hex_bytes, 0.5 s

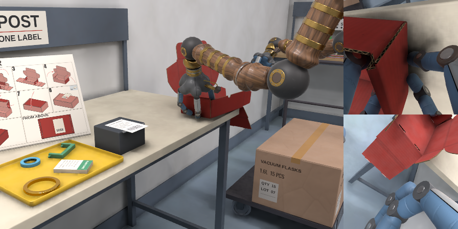R 405 317 1673, -55 53 -65, -76 0 65, 195, tips 0 -110 178, -25 0 111, 0 105 179, 17 0 147. L 105 388 1336, 11 93 35, 4 34 -94, 34, tips 0 27 178, 28 0 179, 0 -27 179, -28 0 179. Base. Camera 1264, 0 29 96, 100 0 0

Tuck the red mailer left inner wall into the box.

8A97F2ADE7A58008410018008008008008008008008008008008008007FB7D97EB5877197F9BEF80080D8078008008007FD7F1804800800800800800800
